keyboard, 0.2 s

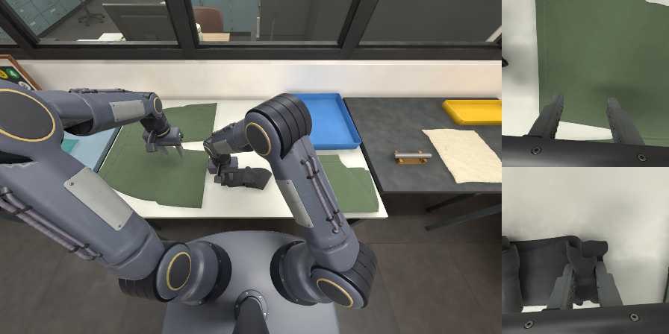R -101 678 372, 3 100 1, -100 3 -5, 23. L -291 551 405, 0 100 0, -100 0 1, 50. Base. Head 0 58. Camera 1474, 0 85 53, 100 0 0

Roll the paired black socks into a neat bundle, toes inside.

R> x1
